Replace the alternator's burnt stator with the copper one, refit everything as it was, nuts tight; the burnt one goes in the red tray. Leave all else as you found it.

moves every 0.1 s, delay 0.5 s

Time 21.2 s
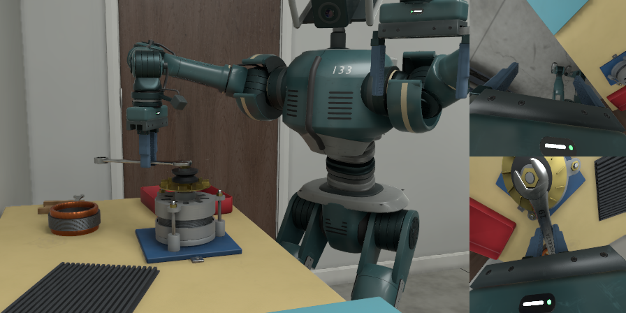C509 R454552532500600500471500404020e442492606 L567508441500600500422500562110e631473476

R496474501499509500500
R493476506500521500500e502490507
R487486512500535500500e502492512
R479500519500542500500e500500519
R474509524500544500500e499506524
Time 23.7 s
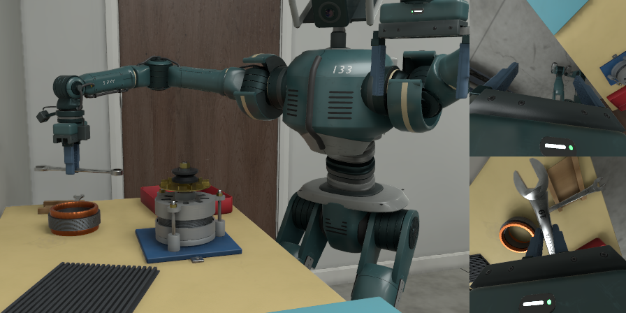C509 R394568582500600500527500596020e444503636 L568508441500600500422500562110e631472476

R485523514500535500500
R492528507500528500500
R497528502500516500500e498509488
R499524500e498507490
R500519500
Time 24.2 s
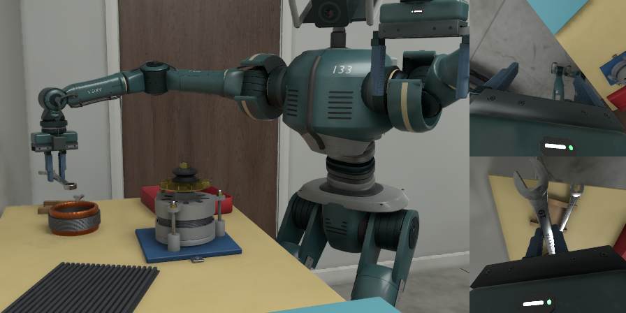C509 R378576595500600500589500545020e442506631 L568508441500600500422500562110e631472476

R500514500
R500507500
hold
hold
R500502500501501500514
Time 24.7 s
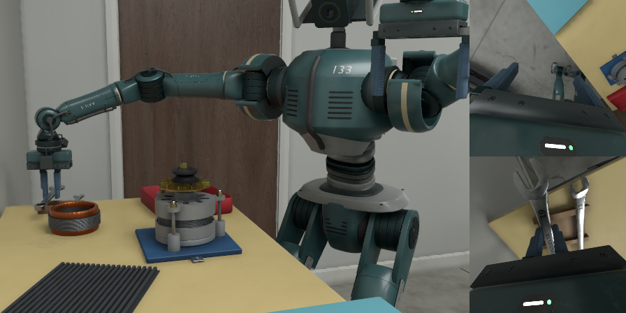C509 R375590598500600500599500512020e441511625 L568508441500600500422500562110e631472476

hold
R500501500500500500500
hold
R500498500
R500489500
